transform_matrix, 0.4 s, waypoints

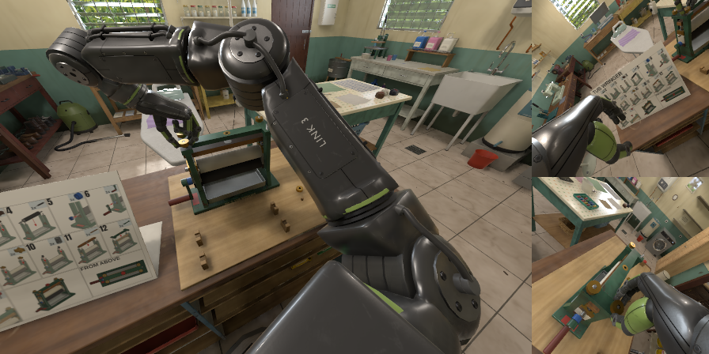R 546 -158 281, -1 0 -100, -11 -99 0, 20, tips 14 29 124, 23 65 126, 6 63 125, -10 43 56, -22 42 51. L 352 331 340, 0 0 -100, -97 26 0, 40, tips 14 -20 124, 24 -74 126, 7 -75 125, -10 -40 66, -22 -40 59. Base. Head -41 42. Camera 85 -52 528, 56 -49 -67, -65 -76 0
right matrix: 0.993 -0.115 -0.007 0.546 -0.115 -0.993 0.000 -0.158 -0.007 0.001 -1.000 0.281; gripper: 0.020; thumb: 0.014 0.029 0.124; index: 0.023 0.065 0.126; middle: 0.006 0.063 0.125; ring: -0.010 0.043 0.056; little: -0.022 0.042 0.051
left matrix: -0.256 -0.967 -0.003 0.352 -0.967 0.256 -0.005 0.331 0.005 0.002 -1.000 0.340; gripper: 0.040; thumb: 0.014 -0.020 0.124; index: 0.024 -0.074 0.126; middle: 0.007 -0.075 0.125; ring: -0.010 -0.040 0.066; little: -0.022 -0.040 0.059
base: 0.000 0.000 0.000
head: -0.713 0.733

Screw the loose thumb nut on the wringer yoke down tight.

right matrix: 0.802 0.597 -0.008 0.548 0.597 -0.802 0.001 -0.159 -0.005 -0.005 -1.000 0.281; gripper: 0.030; thumb: 0.015 0.025 0.124; index: 0.023 0.070 0.126; middle: 0.006 0.068 0.125; ring: -0.010 0.043 0.055; little: -0.022 0.041 0.051
left matrix: -0.256 -0.967 -0.004 0.353 -0.967 0.256 -0.005 0.331 0.006 0.003 -1.000 0.340; thumb: 0.015 -0.019 0.124; ring: -0.010 -0.040 0.065; little: -0.021 -0.040 0.059
